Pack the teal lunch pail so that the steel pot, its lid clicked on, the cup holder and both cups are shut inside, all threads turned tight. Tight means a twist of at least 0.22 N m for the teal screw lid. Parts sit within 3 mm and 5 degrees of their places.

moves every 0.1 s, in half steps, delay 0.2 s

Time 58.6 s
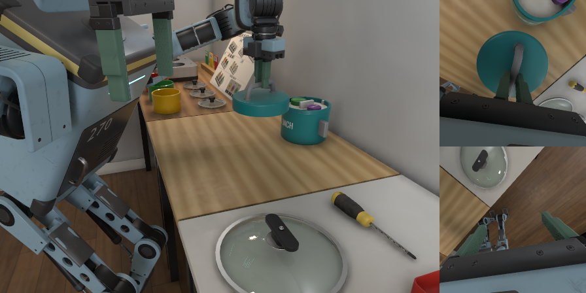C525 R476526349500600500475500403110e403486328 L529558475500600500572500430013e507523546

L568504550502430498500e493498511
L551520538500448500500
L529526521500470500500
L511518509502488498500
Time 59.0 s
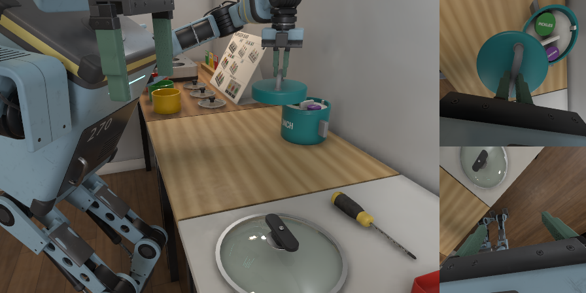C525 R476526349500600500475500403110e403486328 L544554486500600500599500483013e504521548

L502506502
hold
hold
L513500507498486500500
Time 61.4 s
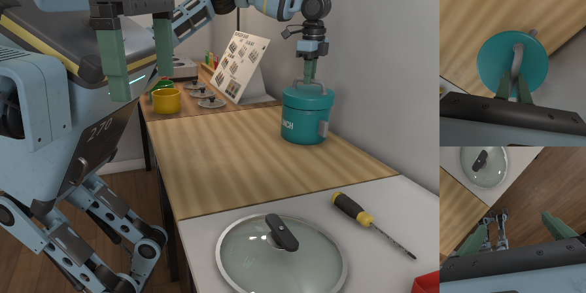C525 R477526349500600500475500403110e403486328 L567564499500600500564500576013e500500536

hold
hold
L500502500500522502500e507516509
L500502500500550502500e511534525
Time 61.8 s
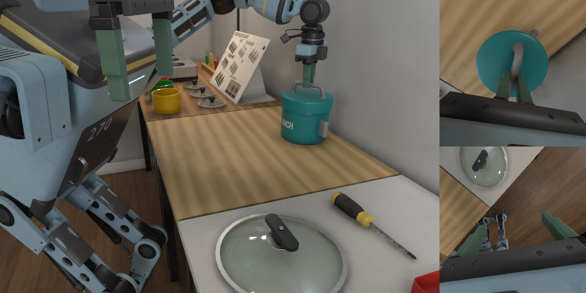C525 R476526349500600500475500403110e403486328 L567566499501600500565500576013e500500536

L500502500500574502500e516552534
L500504500500592502500e520568536
L500504502500600502500e520570530
L500504502500602502500
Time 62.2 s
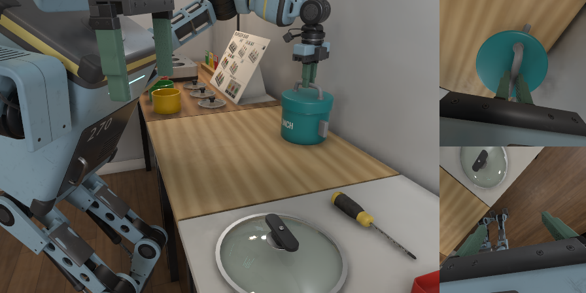C525 R476526349500600500475500403110e403486328 L567566499500600500586500550013e502506540

L500502500500600500500
L500502500500600500500
L500502500500600502500e500508502
L500502502500600502500
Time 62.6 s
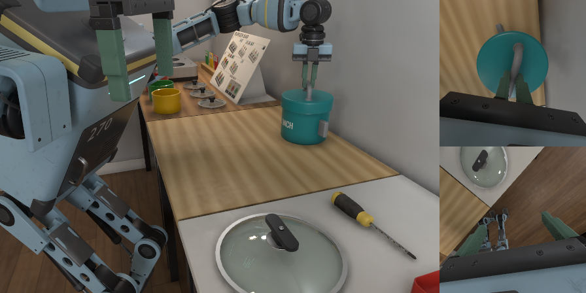C525 R476526349500600500475500403110e403486328 L567567500500600500597500476013e505517545

L500502502500600502500
L500502502500600502500e502506500
L500502502500600502500
L500502502500600502500
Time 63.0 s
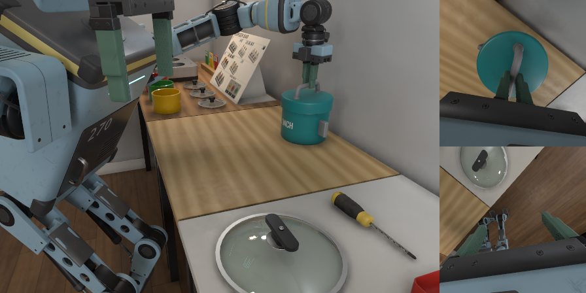C525 R476526349500600500475500403110e403486328 L568567500501600500553499415013e506519545

L500502504502600502500e502506500
L500502504502600502500
L502502504500600502500
L502502504500600502500e502504498
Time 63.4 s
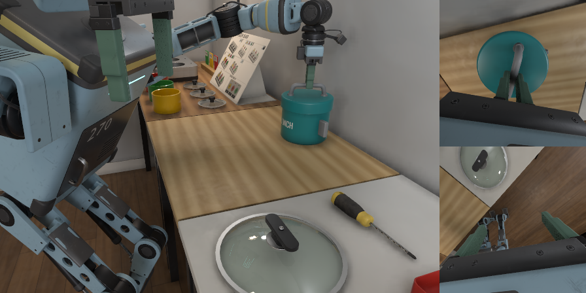C525 R476526349500600500475500403110e403486328 L568567499501600500479500402013e506521545

L502502502502600500500
L502502502502600500500e500498498
L502502502500600500500
L504502498500602500500e502502498
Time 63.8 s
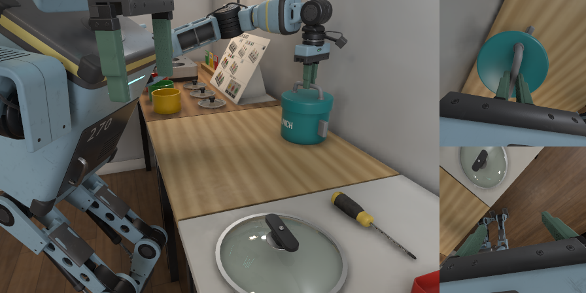C525 R476526349500600500475500403110e404486328 L568567499500600500416500445013e507522545

L504502498500602500500
L504502498500600500500
L502502498500600500500e502504500
L502502496500600500500
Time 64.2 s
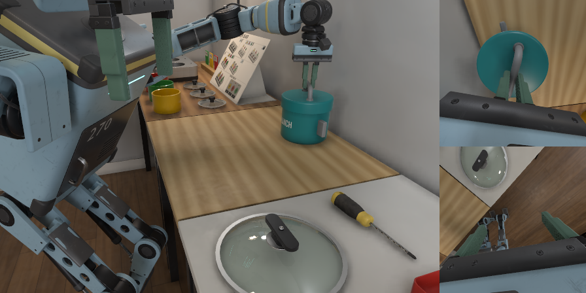C525 R476526349500600500475500403110e404486328 L567567500500600500402500519013e507523545

L502502496500600500500
L502504496498602500500e502504500
L502504496498602500500
L501504494498600500500
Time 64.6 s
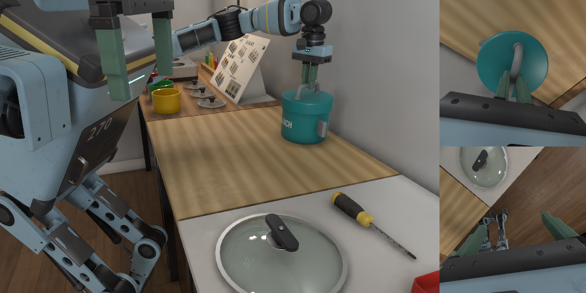C525 R476526349500600500475500403110e404485328 L567567500500600501442499582013e507524545

L501504494498600500500e502504500
L499504494498598500500
L499504494498582500500
L499504494498560502500
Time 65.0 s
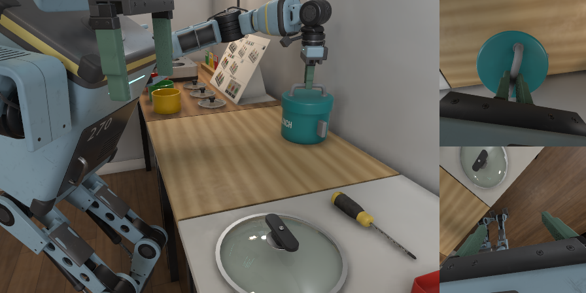C525 R476526349500600500475500403110e404486328 L567567500500600501516499599013e507525546

L499502492500534502500
hold
hold
L499504492498500500500
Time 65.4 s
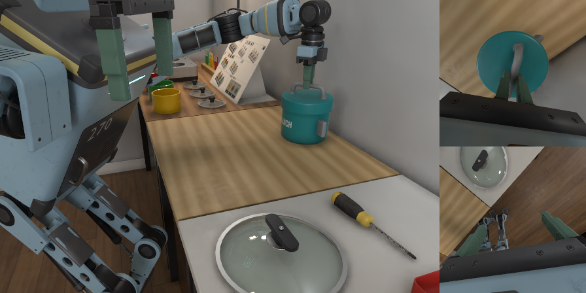C525 R476526349500600500475500403110e403486328 L567567500501600501558499581013e507526546

hold
hold
L500500498500500500500
hold
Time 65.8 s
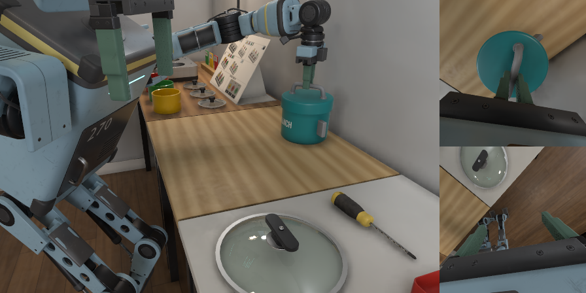C525 R476526349500600500475500403110e403486328 L567567500501600500559499581013e507526546

hold
hold
L500500500500500500500
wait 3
L500500500500500500539
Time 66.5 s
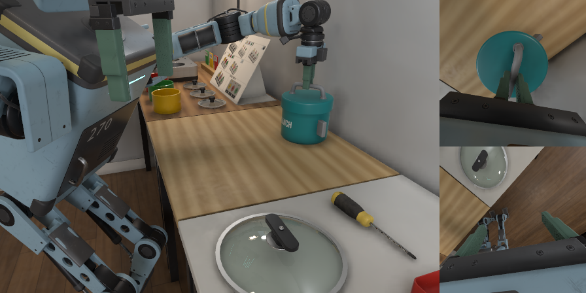C525 R476526349500600500475500403110e403486328 L567567501501600501559499580013e507526547

hold
hold
hold
hold
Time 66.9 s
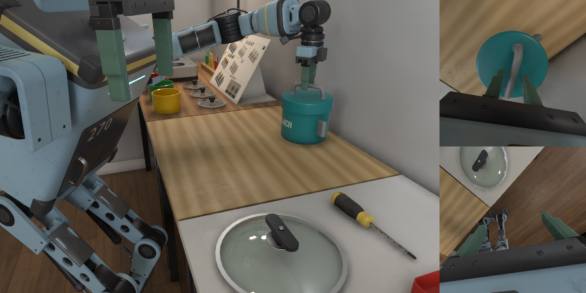C525 R476526349500600500475500403110e403486328 L567567501501600501560499580043e507526547

L500494496498488500500
L501486490498468500500
L501474490500442500500
L501466494500416500500
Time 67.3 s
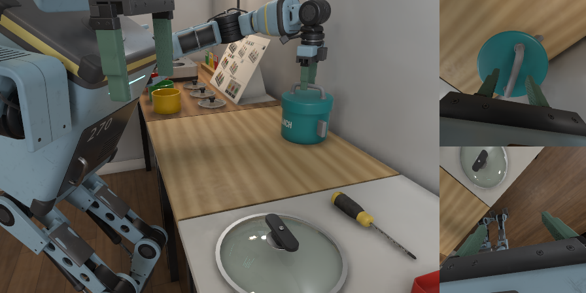C525 R476526349500600500475500403110e403486328 L567566500501600500554500584052e507526547

L502472500500400500500e501482490
L502488500500396500500e497482494
L502498500500396500500e500490496
L502500500500396500500
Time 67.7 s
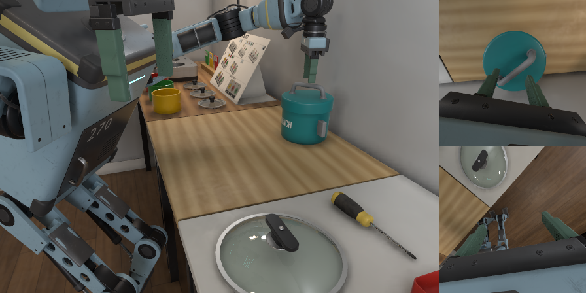C525 R476526349500600500475500403110e403486328 L567561499500600500491500600052e507523544

L502500500500396500500
L500500500502394500500e496490498
L500500502502394500500
L500500502500396498500
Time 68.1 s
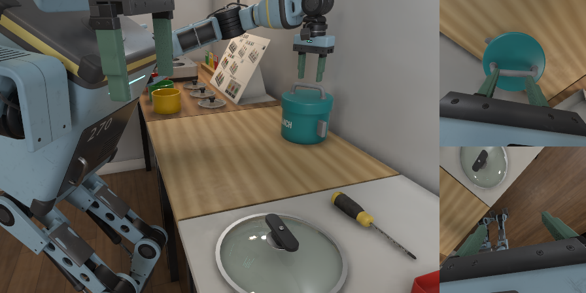C525 R476526349500600500475500403110e403486328 L568561499500600500422500563052e507522544

L502502502500396498500e498492500
L502500502500396500500
L500508502500396500500
L498526502500396500500e499504506
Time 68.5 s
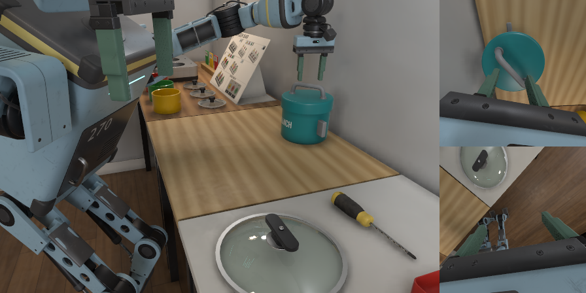C525 R476526349500600500475500403110e403486328 L568561499501600500401501488052e507520544

L500532502500412500500e497502506
L500526500500436500500
L500516500500462500500
hold
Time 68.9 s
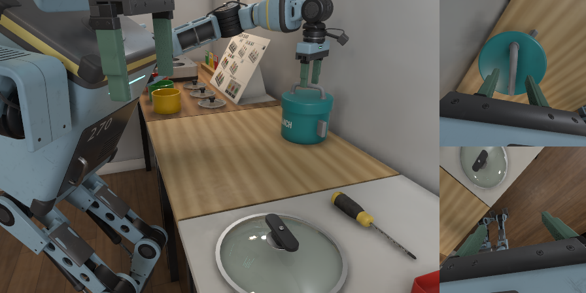C525 R476526349500600500475500403110e403486328 L568566500500600500432500426052e506520544

hold
L500500500500500500460
L500500500500500500460
L500500500500500500460
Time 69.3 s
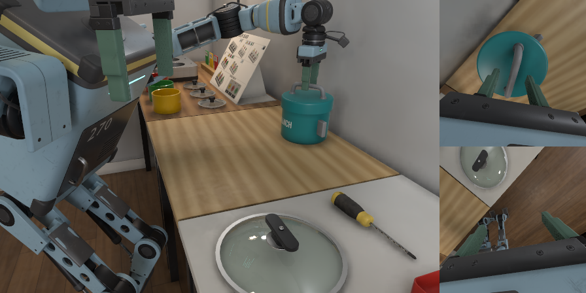C525 R476526349500600500475500403110e403486328 L568567500500600500441500419050e507521545

L500500500500500500472
hold
hold
hold
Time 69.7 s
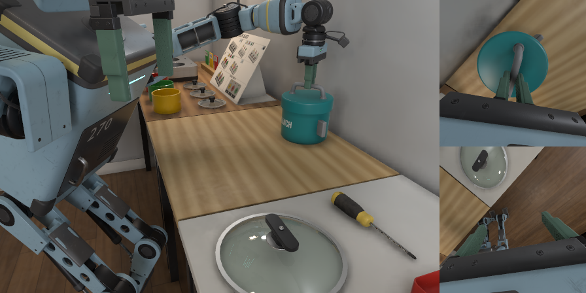C525 R476526349500600500475500403110e403486328 L568567500500600500441500419013e507521545

L498500500500514500500
L498502500500534500500
L500504498500560500500
L500506498500584500500e502504500
L500506498500596500500
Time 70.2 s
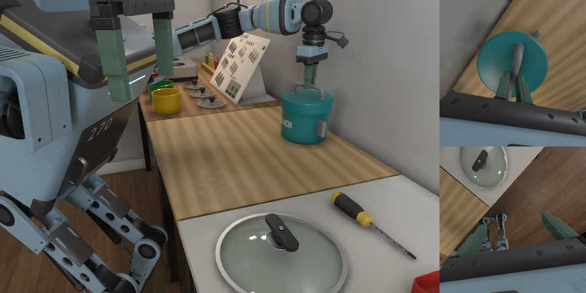C525 R476526349500600500475500403110e403486328 L568567500500600500427500431013e507522545

L500508498500598502500
L502508498500600502500e502510500
L502508498500598502500e500504500
L502508498500598500500e500504502
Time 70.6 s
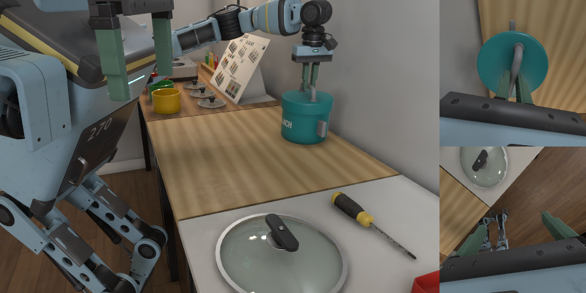C525 R476526349500600500475500403110e403486328 L568567500500600500400500496013e507523545

L502508498498600500500e502506502
L502508498498600500500
L504508496498600500500
L504508496498600500500
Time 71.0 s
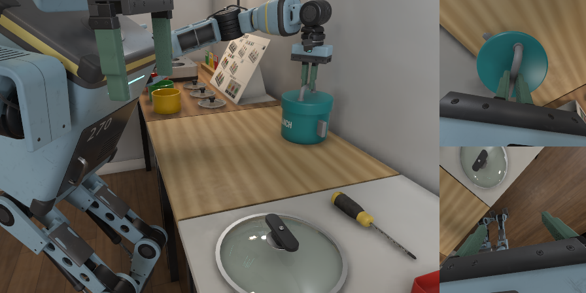C525 R476526349500600500475500403110e403486328 L567567500500600500425500566013e507524545

L503508494498600500500e502506500
L503508494498594500500e498502502
L501508494498582502500e500502500
L501508494498564502500
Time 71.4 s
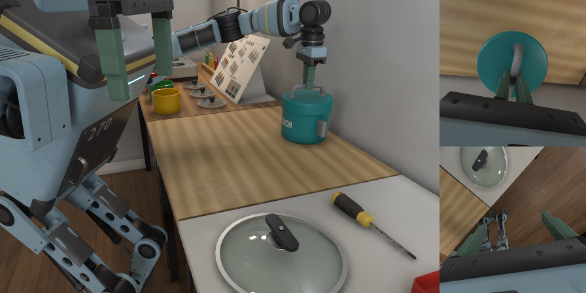C525 R476526349500600500475500403110e404486328 L567567500500600501490499600013e507525546

L501508494498544500500
L501508494498532500500
L501508492498528500500
L501508492498526500500
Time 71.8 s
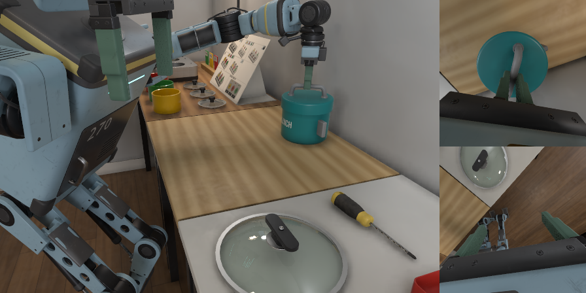C525 R476526349500600500475500403110e404486328 L567567500501600500532499595013e507526546

L501508492498526502500
L501508492498526502500
L501508492498526500500
L501508492498518500500
